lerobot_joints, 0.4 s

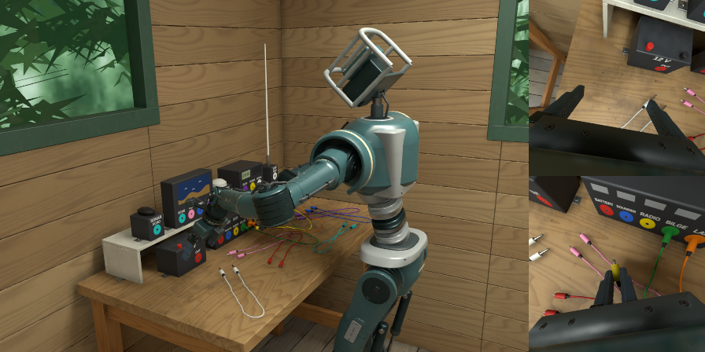R joints 64 26 -89 103 43 -64 48, 469 4 900, 40 30 -87, 59 -81 0, 13. L joints 8 84 -24 119 59 -54 39, 439 397 965, 50 -1 -87, 0 -100 1, 110. Torso joints 465. Base. Camera -493 1423 1559, 53 -80 -26, -84 -55 -3
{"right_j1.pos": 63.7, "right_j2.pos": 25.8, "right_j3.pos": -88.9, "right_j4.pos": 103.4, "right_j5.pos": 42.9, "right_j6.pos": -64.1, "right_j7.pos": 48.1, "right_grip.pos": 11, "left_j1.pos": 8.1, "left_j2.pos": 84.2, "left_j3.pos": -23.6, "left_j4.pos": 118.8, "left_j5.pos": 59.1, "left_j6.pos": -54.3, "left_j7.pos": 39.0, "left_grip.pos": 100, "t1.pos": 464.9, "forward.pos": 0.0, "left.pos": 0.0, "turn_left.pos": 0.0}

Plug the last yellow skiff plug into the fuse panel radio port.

{"right_j1.pos": 62.3, "right_j2.pos": 14.9, "right_j3.pos": -85.6, "right_j4.pos": 86.9, "right_j5.pos": 35.7, "right_j6.pos": -73.5, "right_j7.pos": 69.3, "right_grip.pos": 0, "left_j1.pos": 8.1, "left_j2.pos": 84.3, "left_j3.pos": -23.6, "left_j4.pos": 118.8, "left_j5.pos": 59.1, "left_j6.pos": -54.3, "left_j7.pos": 39.0, "left_grip.pos": 100, "t1.pos": 464.6, "forward.pos": 0.1, "left.pos": 0.0, "turn_left.pos": 0.0}
